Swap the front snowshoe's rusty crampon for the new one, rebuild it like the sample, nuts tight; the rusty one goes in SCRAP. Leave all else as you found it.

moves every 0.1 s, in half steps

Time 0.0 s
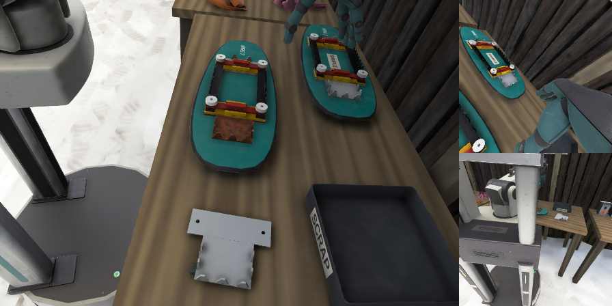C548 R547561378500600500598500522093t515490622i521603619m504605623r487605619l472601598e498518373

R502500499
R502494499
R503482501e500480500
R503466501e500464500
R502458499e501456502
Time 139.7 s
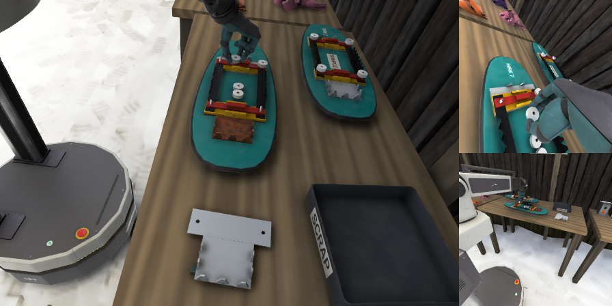C548 R514600421498600501583501555020t515530621i523565623m506564622r492528564l483531556e468547407

R517504477498584499500
R516518480497572497500
R513534485498558499500
R508544490498532499500
R503548497498510499500t500513496
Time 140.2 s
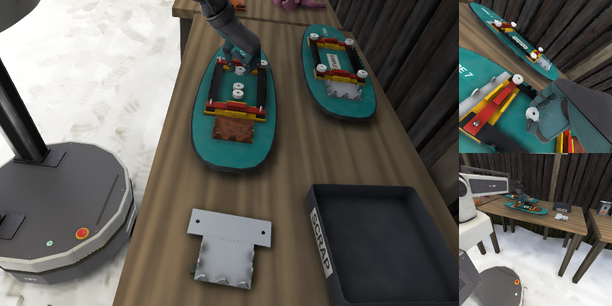C548 R517606416500600501600501492020t515530621i523565623m506564622r492528564l483531556e465552416

R502536500
R501522498
hold
hold
R502500500
hold
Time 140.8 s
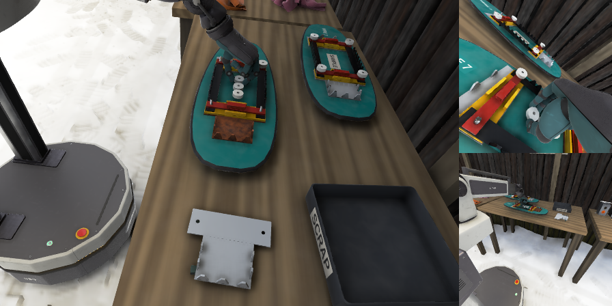C548 R518612416500600500600500491020t514530621i523565623m506564622r492528564l483531556e465556416

Rt501509497i499495499m500496499
Rt500503500i500498500m500499500r500500499
Rt500499500i500501500m500501500r500500499
Rr499500500
Ri500501500m500501500r499500500
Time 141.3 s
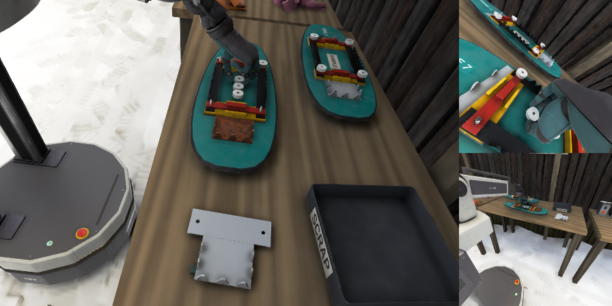C548 R518612416500600500600500491023t514528622i523566623m506566623r492528565l483531556e465556416

Rt500499500i500501500r500500499
Rt500497500i500503500m500503500r500500499
Rt500496500i500504500m500504500
Rm500504500r500500503l500499504
Rt501498500i500502500m500503500l499500509
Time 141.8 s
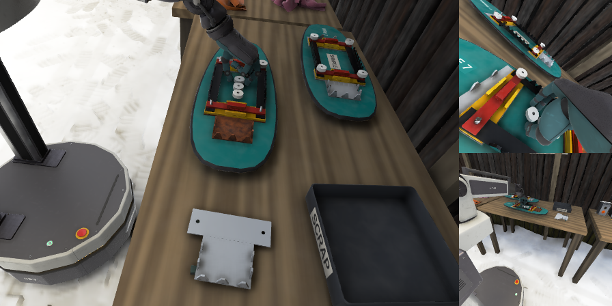C548 R518612416500600500600500491031t514524622i524570623m506570623r492528567l483530558e465556416

Ri500501500r500502508l500500506
Ri500501500r500502507l500502509
R501498498r500501505
R500484498r500501503l500501505
R502468500500504500500r499501503
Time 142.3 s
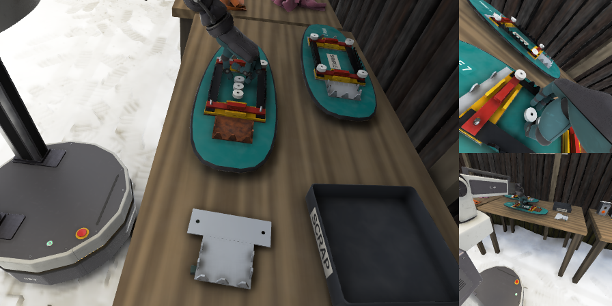C548 R518610416500600500600500491033t514524622i524572623m506572623r492530576l482532568e465555416

R507456504500522500500l500501502
R513454509500542500500l500501502
R516472517500562500500
R521490520500578500500
R526498523500584500500l500500501
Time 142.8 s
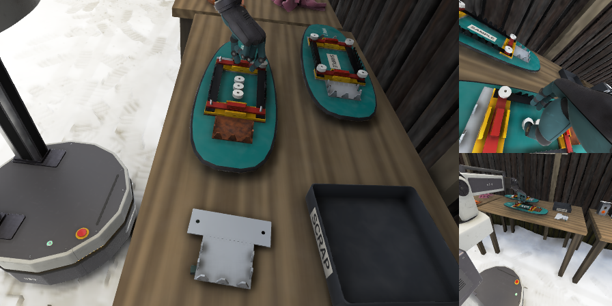C548 R521602420500600501581501442033t514524622i524572623m506572623r491531578l482532570e471548429

R526500523498584500500
R526500523498584500500
R524500523500584500500
R524500521500582502500
R526500521500584502500
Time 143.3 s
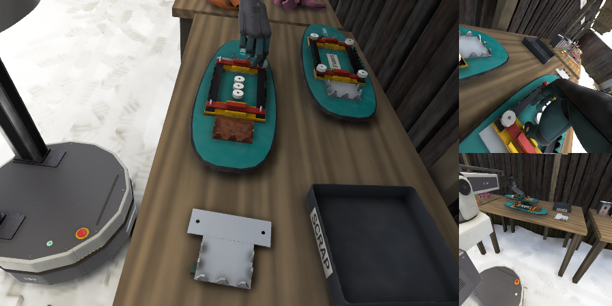C548 R528601426501600501515500401033t514524622i524572623m506572623r491531578l482532570e493548447

R526500523500584502500
R524502523500582502500
R522504522501578504500
R521504518501570504500
R515508511500550502500
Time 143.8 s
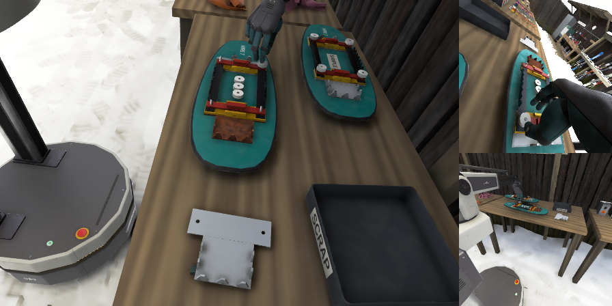C548 R534602432501600499446500416033t514524622i524572623m506572623r491531578l482532570e520548453

R507512504500528502500
R502508501502512501500
R502504500
hold
hold
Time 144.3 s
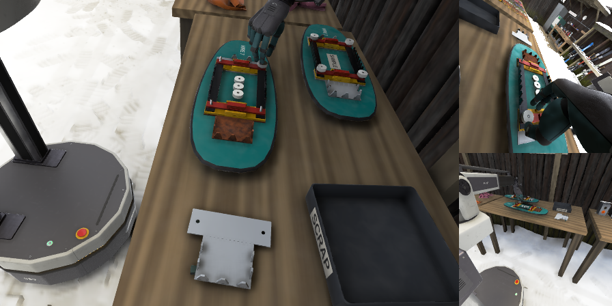C548 R534603433500600500439500421033t514524622i524572623m506572623r491531578l482532570e524550453

R500508498500498500500
R500518498
R501522498
R501518498
R500510498
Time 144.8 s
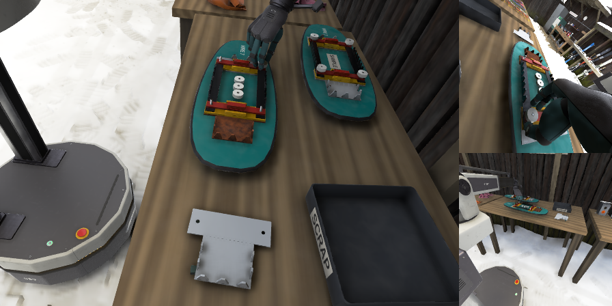C548 R534608433500600500439500421033t514524622i524572623m506572623r491531578l482532570e524554453

R500504498
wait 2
Rt501501500i500499500m500499500
Rt501504500i500496500m500495500
Ri500496500
Rt500504500i500496500m500495500
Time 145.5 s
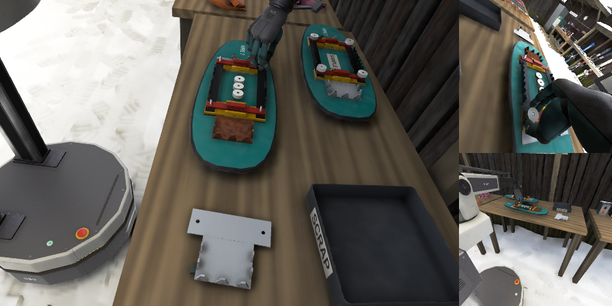C548 R534608433500600500439500421026t515527622i524568623m506567623r491531578l482532570e524554453

Rt500503500i500495500m500495500
Rt500499500m500495500
Ri500495500m501500500
Rt500504499i500498499m500498499
Rt501510498i499496499m500496498r500499497l501500498
Rt501513497i499494499m500493498r501499496l502499496
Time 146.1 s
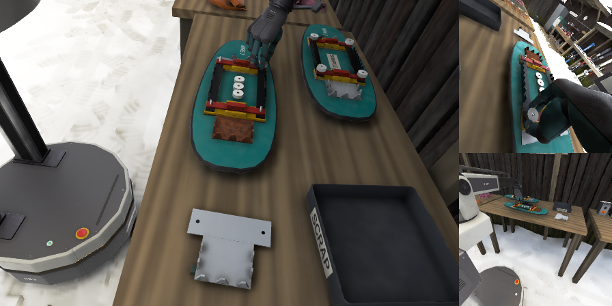C548 R534608433500600500439500421022t515527622i524564623m506565623r491531578l482532570e524554453

R502500500500496500500t501509498i499495499m500495498r501499496
R501500498500474500500t501509498i499494499m500494498r500499496l502499496
R501500498500448500500r500499496l501499496
R502500500500422500500t500510497r500499496l501499496
R500500500500402500500i499493499m500494498r500499496l501499496
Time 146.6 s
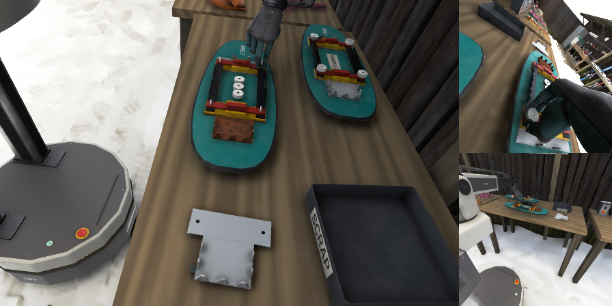C548 R534608433500600500464500407021t515529622i523564623m506564623r492529573l484530563e515554455

R500500500502392500500t501512496m500493497r500499496l501500497
R500500500502388500500t501514496i499492498m500492497r500499496
R500500500500390498500r500499496l500501498
R498500500501390498500r500500496
R498502500502390500500l500501498
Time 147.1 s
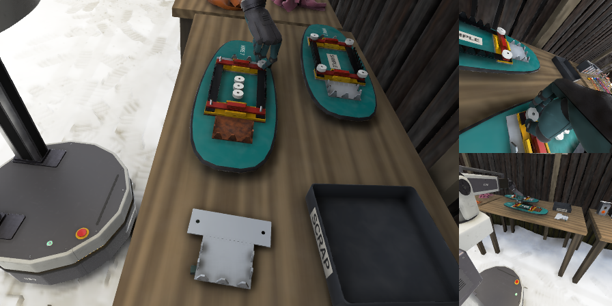C548 R534608433499600500569501428020t515529622i524564623m506564623r492528567l484531558e489553446

R498502500501390498500
R498500500503394497500t500512496r500500497
R498502499504398499500
R500502498502398500500
R500500498502396500500
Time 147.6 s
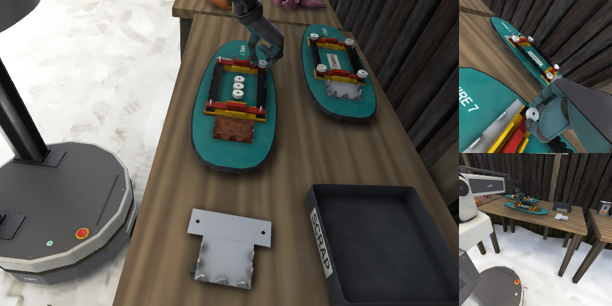C548 R534608433499600499598501520020t515530622i524565623m507565623r492528565l483531556e483553424

R498502499504394501500
R498502499504390501500
R500500498502388501500
R500500498502388501500
R500500498503388503500t503513496r500501498
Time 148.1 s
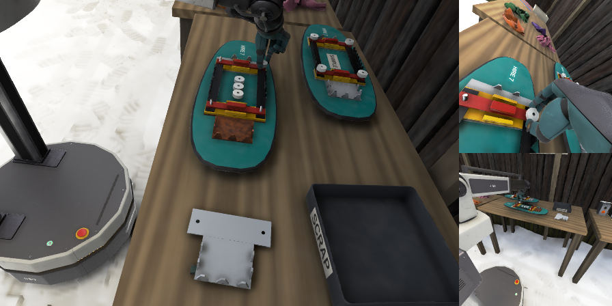C548 R534608433500600499543501590020t514529622i524564623m506564623r492528565l483531556e503553409

R499500496503388503500
R499500496501390504500
R501500498500392502500
R501500498500424502500
R500500498500470502500
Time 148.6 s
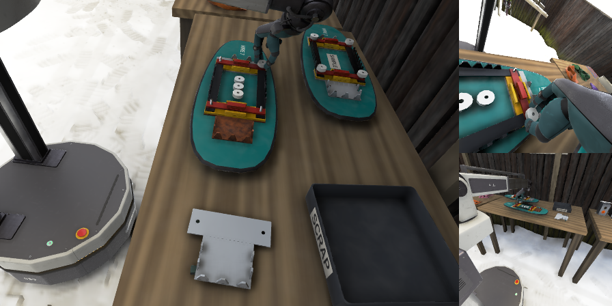C548 R534608433500600500445500584020t516529622i524564623m506564623r492529564l483531556e528554414

R499500496500494502500
hold
Rt501512496i499493498m499494498
Rt500506498i500497499m500497499r500500499
R500500498t500499500i500501500m501500500r499500500
R500498498m501501500r499500500
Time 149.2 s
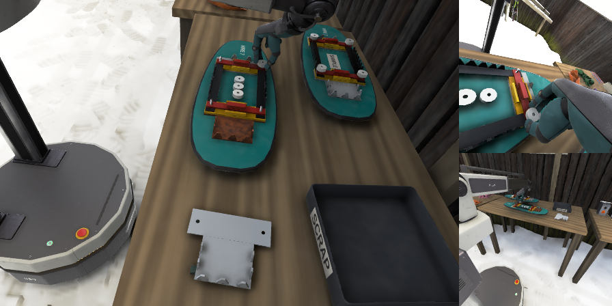C548 R534608433499600500439500580022t515528622i524565623m506564623r492529564l483531556e529554414

R500496498500504500500i500501500r500500499
R500494498500518500500t500499500i500501500m500501500r500500499
R500494498500536500500t501498500i500502500m500502500
R500496498500562500500t501496500i500504500m500504499
R500498500500592498500
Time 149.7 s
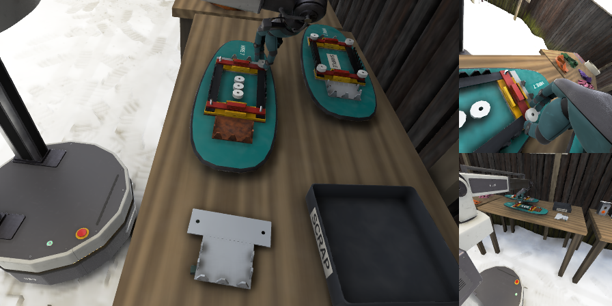C548 R534607433499600500473500596029t516524622i524568623m507569623r492529565l483531556e523553410

R498498500500608498500t500499500i500503500m500503500r500501506l500500506
R498498500500612500500t499500500r500501507l500499507
R500500500500612500500r500501504l499500506
R502500500500612498500r499501503l500499506
R502500500499612496500r499501503l499501507
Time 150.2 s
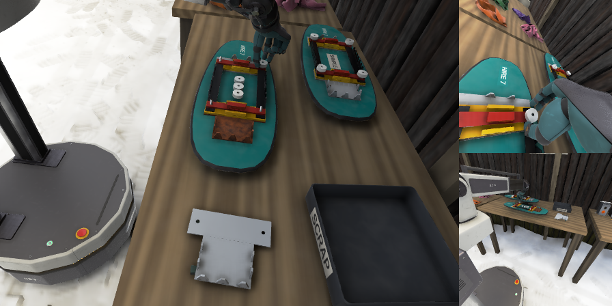C548 R534607433498600500571502571032t515524622i524570623m507571623r492530572l483530565e496552411

R500500500499614496500
R500498500500610498500r500501503l500502504
R502498501500604498500r500501503
R502498501497604497500l501501502
R502498501498604499500
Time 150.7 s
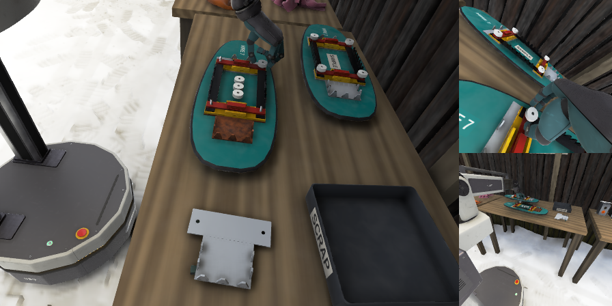C548 R534607433499600501597502478032t515524622i524570623m507571623r491532578l482532570e482552431

R504498501498608499500
R504498499496610499500
R503498497496612499500
R503498497498612500500
R504500499498612500500
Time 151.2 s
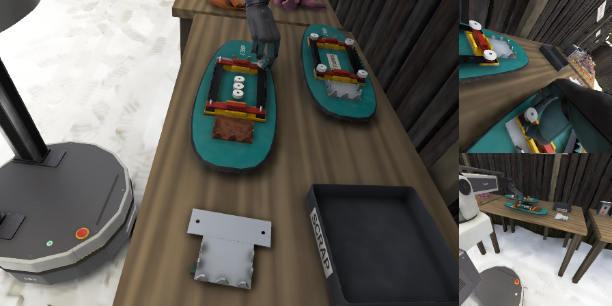C548 R534607433500600501529501404032t515524622i524570623m507571623r491532578l482532570e496552451

R502500500499612502500
R502502500499612502500
R501506498499612502500
R501506498499590502500
R501502498501546504500
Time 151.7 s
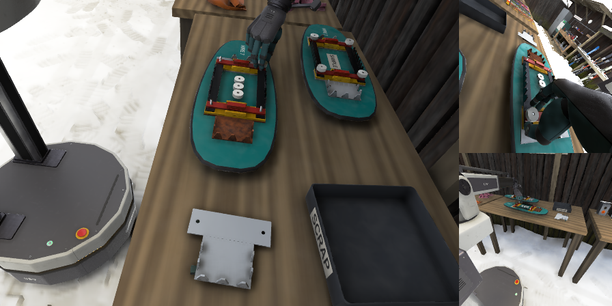C548 R534608433501600500444500417032t515524622i524570623m507571623r491532578l482532570e522554454

hold
R500500500500502502500
hold
R501500498
hold
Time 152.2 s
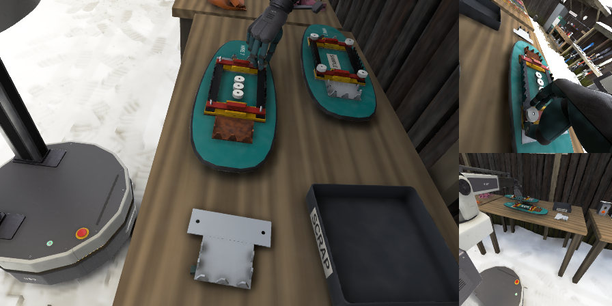C548 R534608433500600500439500421032t515524622i524570623m507571623r491532578l482532570e524554453

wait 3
Rt500503500i500497500m500497500
Rt500505500i500496500m500495500
Rt500505500i500496500m500495500
Rt500504500i500495500m500495500
Rt500504500i500495500m500499500
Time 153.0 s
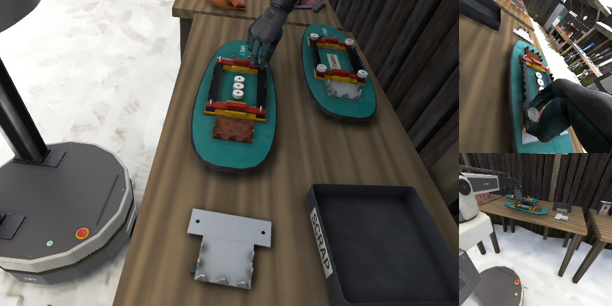C548 R534608433499600500439500421022t515528622i524565623m507566623r491532578l482532570e524554453

Rt500499500i500495500
Rt500503499i499499500m499497499
Rt501508497i499497499m499494498r500499498l500500499
R500500498t501511497i499496499m499493498r500499496l501499496
Ri499495499l502499496
R500500498500488498500r500499496l502500496
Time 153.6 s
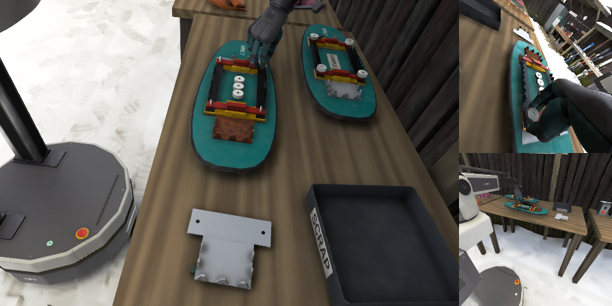C548 R534608433500600500439500421020t515529622i524564623m506565623r492531575l482531567e524554453

R500500498500464498500t500511497i499495499m500494498r500499496l502500496
R500500498500438498500r500499496l501499496
R500500498500412500500t500512497i499494499m500493498r500499496l501499496
R500500498500396500500t500513495m500493497r500499496l500499496
R500500498500390500500t499514495i499493498r500499496
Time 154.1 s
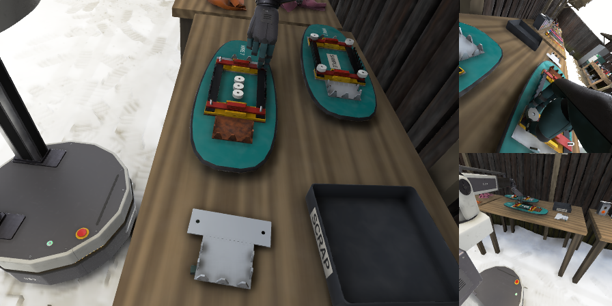C548 R534608433500600500500500400019t516529622i523563623m506564623r492529570l484530560e507554455

R500500500500388500500r500499496l500500498
R500500498500388498500r500500496
R498500499501390498500
R498500499502390500500r500500496l500501499
R498500499502390500500
